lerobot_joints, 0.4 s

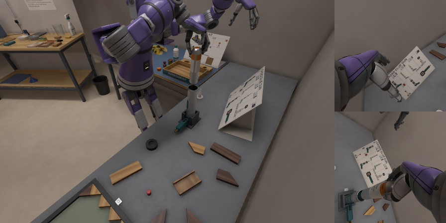R joints 120 26 -70 119 -104 91 -137, 400 20 1272, 22 -17 -96, 71 71 4, 36, tips 16 20 124, 24 69 125, 7 73 126, -10 44 56. L joints 106 58 -42 99 74 -109 30, 464 321 1334, 0 0 -100, -100 0 0, 96, tips 15 12 123, 21 -106 124, 4 -106 125, -13 -107 122. Torso joints 508. Base. Camera 789 -593 1546, -52 53 -67, 74 68 -3
{"right_j1.pos": 119.9, "right_j2.pos": 26.0, "right_j3.pos": -69.7, "right_j4.pos": 118.8, "right_j5.pos": -103.9, "right_j6.pos": 91.3, "right_j7.pos": -137.4, "right_grip.pos": 38, "right_thumb_x.pos": 15.6, "right_thumb_y.pos": 20.0, "right_thumb_z.pos": 124.5, "right_index_x.pos": 24.1, "right_index_y.pos": 69.4, "right_index_z.pos": 124.8, "right_middle_x.pos": 6.8, "right_middle_y.pos": 73.4, "right_middle_z.pos": 125.7, "right_ring_x.pos": -10.0, "right_ring_y.pos": 43.5, "right_ring_z.pos": 55.9, "left_j1.pos": 106.1, "left_j2.pos": 58.4, "left_j3.pos": -41.7, "left_j4.pos": 98.6, "left_j5.pos": 74.1, "left_j6.pos": -108.9, "left_j7.pos": 29.8, "left_grip.pos": 100, "left_thumb_x.pos": 15.0, "left_thumb_y.pos": 12.0, "left_thumb_z.pos": 123.1, "left_index_x.pos": 21.1, "left_index_y.pos": -105.7, "left_index_z.pos": 124.2, "left_middle_x.pos": 4.0, "left_middle_y.pos": -106.2, "left_middle_z.pos": 125.3, "left_ring_x.pos": -12.5, "left_ring_y.pos": -106.9, "left_ring_z.pos": 121.5, "t1.pos": 508.5, "forward.pos": 0.0, "left.pos": 0.0, "turn_left.pos": 0.0}

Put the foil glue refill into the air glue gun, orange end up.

{"right_j1.pos": 117.7, "right_j2.pos": 26.6, "right_j3.pos": -73.7, "right_j4.pos": 123.4, "right_j5.pos": -109.2, "right_j6.pos": 89.2, "right_j7.pos": -133.7, "right_grip.pos": 23, "right_thumb_x.pos": 15.9, "right_thumb_y.pos": 42.7, "right_thumb_z.pos": 119.1, "right_index_x.pos": 22.9, "right_index_y.pos": 61.6, "right_index_z.pos": 122.9, "right_middle_x.pos": 6.1, "right_middle_y.pos": 60.4, "right_middle_z.pos": 121.3, "right_ring_x.pos": -9.9, "right_ring_y.pos": 43.1, "right_ring_z.pos": 55.9, "left_j1.pos": 106.4, "left_j2.pos": 58.4, "left_j3.pos": -41.6, "left_j4.pos": 98.6, "left_j5.pos": 74.2, "left_j6.pos": -109.0, "left_j7.pos": 29.8, "left_grip.pos": 100, "left_thumb_x.pos": 15.0, "left_thumb_y.pos": 12.0, "left_thumb_z.pos": 123.1, "left_index_x.pos": 21.1, "left_index_y.pos": -105.7, "left_index_z.pos": 124.2, "left_middle_x.pos": 4.0, "left_middle_y.pos": -106.2, "left_middle_z.pos": 125.3, "left_ring_x.pos": -12.5, "left_ring_y.pos": -106.9, "left_ring_z.pos": 121.5, "t1.pos": 507.8, "forward.pos": 0.0, "left.pos": 0.0, "turn_left.pos": 0.0}
